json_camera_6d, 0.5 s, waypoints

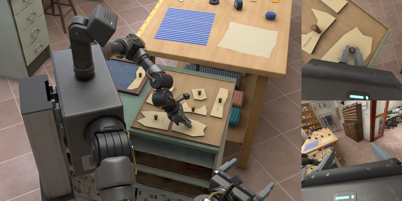R 277 205 1055, 70 -34 63, 71 45 -55, 110. L 180 110 1805, 61 57 55, 9 64 -76, 17. Base. Camera 2087, 0 -76 -65
{"right": {"position": [0.277, 0.205, 1.055], "rotation": [0.092, -0.826, -0.557, 0.708, 0.447, -0.546], "gripper": 0.110}, "left": {"position": [0.180, 0.110, 1.805], "rotation": [0.786, -0.517, -0.339, 0.093, 0.642, -0.761], "gripper": 0.017}, "base": [0.000, 0.000, 0.000]}

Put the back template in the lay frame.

{"right": {"position": [0.277, 0.205, 1.055], "rotation": [0.092, -0.826, -0.557, 0.708, 0.447, -0.546], "gripper": 0.110}, "left": {"position": [0.180, 0.079, 1.779], "rotation": [0.785, -0.518, -0.340, 0.093, 0.641, -0.762], "gripper": 0.000}, "base": [0.000, 0.000, 0.000]}
